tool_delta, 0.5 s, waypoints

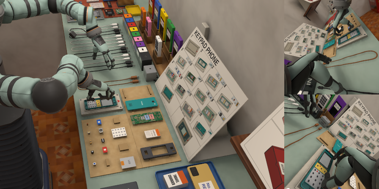R -127 883 942, -1 100 0, 99 1 16, 29, tips 13 11 91, 13 68 92, 5 37 62. L -138 851 1143, 0 100 0, -76 0 66, 81, tips 13 10 103, 18 -89 104, 3 -90 105. Base. Camera 922, 2 67 74, 100 -4 0

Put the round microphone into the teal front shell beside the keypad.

R479486495498500542479t501513500i502484500m500500500 L500500500500500500500 B500500500
